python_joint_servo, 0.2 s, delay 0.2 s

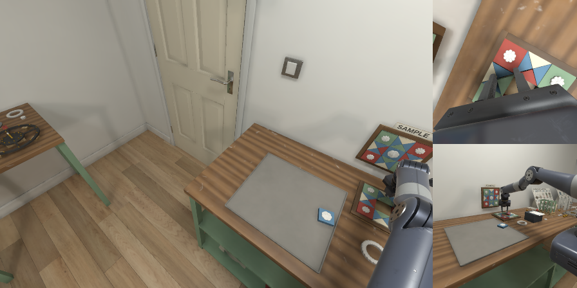R joints 3 85 19 -14 60 46, 799 -90 42, 27 -23 -93, -68 -73 -1, 39. Torso joints 541. Base. Camera 5 206 771, 55 46 -70, 65 -76 0
arm.servo_j([0.056, 1.476, 0.333, -0.253, 1.054, 0.795])
arm.gripper.move(0.039)
torso.move(0.541)
base.move(0.000, 0.000, 0.000)

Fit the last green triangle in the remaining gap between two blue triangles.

arm.servo_j([0.056, 1.505, 0.294, -0.252, 1.063, 0.792])
arm.gripper.move(0.034)
